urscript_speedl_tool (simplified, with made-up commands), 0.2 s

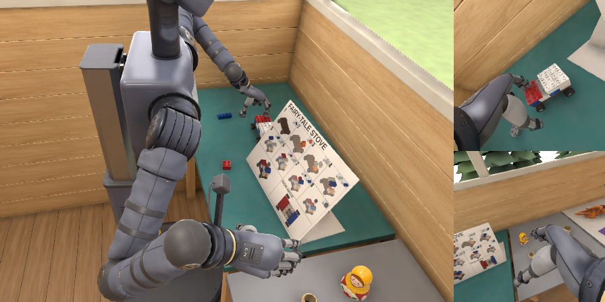R 112 580 392, 24 71 66, 94 0 -35, 96, tips 15 -12 123, 21 106 124, 4 106 125, -13 107 122, -28 104 102. L 166 855 1200, 0 100 -5, -98 -1 -19, 80, tips 15 1 125, 24 -94 126, 6 -94 125, -10 -40 66, -22 -39 59. Base. Camera 1723, 3 67 74, 100 -5 0

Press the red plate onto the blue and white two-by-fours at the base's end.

right: speedl(in_tool([0.000, 0.000, 0.000, 0.00, 0.00, 0.00]), a=5)
right: rq_move(0)
right: set_thumb([0.000, 0.000, 0.000])
right: set_index([0.000, 0.000, 0.000])
right: set_middle([0.000, 0.000, 0.000])
right: set_ring([0.000, 0.000, 0.000])
right: set_little([0.000, 0.000, 0.000])
left: speedl(in_tool([0.005, 0.021, 0.028, 0.05, -0.18, 0.00]), a=5)
left: rq_move(43)
left: set_thumb([0.000, 0.014, -0.004])
left: set_index([0.000, 0.005, 0.000])
left: set_middle([0.000, -0.010, 0.000])
left: set_ring([0.000, 0.000, 0.000])
left: set_little([0.000, 0.000, 0.000])
set_base([0.000, 0.000, 0.00])
